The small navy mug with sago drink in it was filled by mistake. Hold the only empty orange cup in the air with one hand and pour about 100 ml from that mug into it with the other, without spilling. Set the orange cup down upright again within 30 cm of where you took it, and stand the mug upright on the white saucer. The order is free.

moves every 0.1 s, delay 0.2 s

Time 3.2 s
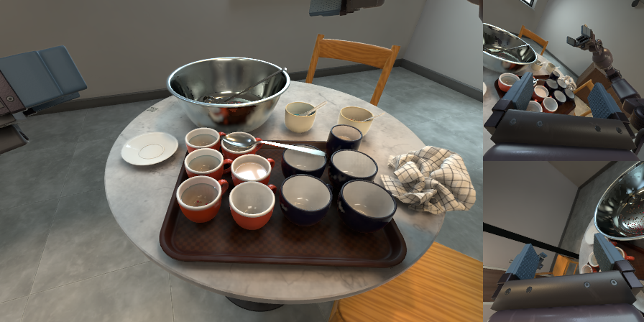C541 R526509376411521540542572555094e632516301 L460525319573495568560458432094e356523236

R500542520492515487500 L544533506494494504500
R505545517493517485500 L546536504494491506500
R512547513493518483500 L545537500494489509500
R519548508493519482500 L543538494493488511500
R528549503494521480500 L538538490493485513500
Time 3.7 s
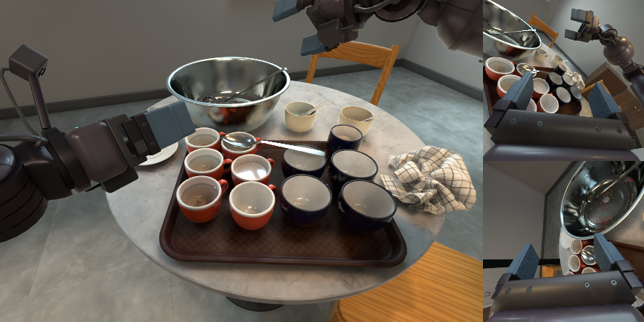C541 R526529386430544556568566533094e627514306 L480540322566505575569457443094e365525259

R535550497494522477500 L531538489494483515500
R543547491495523475500e502501498 L527538492494481517500e563518548
R550544484496524474500e504499496 L527540499495479519500e571518545
R552537478497523475500 L525537503496479520500e573518537
R550530475497521476500 L520532501496481519500e568511528
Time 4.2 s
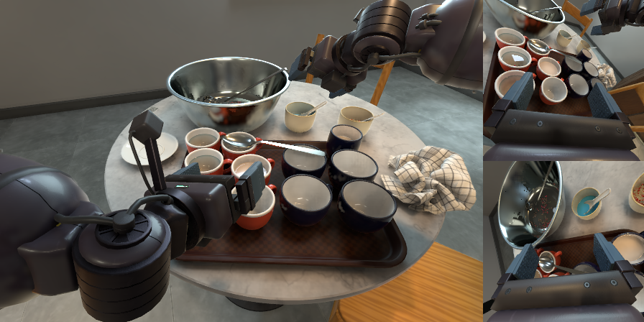C541 R544554384478570568594534495094e627516307 L498561318537529589592473471094e392534287

R540520478497516481500 L513523498497485516500e553506519
R527511484498511487500 L509514497498489511500e536505510
R515505490499506492500 L504507497499494506500
L501503499
L500501500500499500500
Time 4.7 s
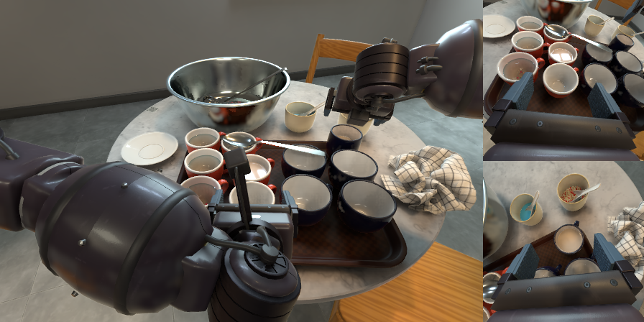C541 R564566374523572566594501466094e629516304 L507574318501539592600500499094e424540301

R500501500
hold
hold
R500503502 L500504500500500500497
R501507504500498500500 L500511501
